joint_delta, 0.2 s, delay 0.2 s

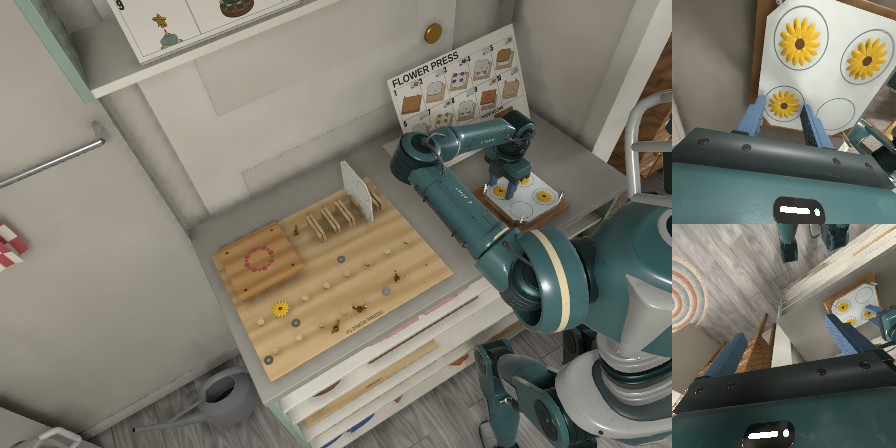R joints 155 51 -110 117 -41 102 -117, 286 -205 321, 0 0 -100, 0 100 0, 110. L joints 106 28 -112 103 -78 73 1, 436 92 49, 0 -1 -100, -94 -35 0, 49. Torso joints 341. Base. Camera -301 538 980, 62 0 -79, -15 -98 -12

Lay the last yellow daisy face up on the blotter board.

R500499500500500500500500 L539529526516536543486507 B500500500
